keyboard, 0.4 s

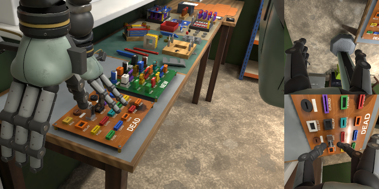R -117 419 641, 11 99 -5, 91 -13 -39, 27, tips 0 -23 145, 23 100 131, 0 22 147, -23 102 129. L -111 255 326, 0 100 0, 36 0 93, 126, tips 0 76 145, 23 -74 147, 0 -74 147, -23 -74 147. Base. Camera 471, 4 51 86, 100 -8 0

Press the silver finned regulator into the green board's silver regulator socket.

R> f7 x1
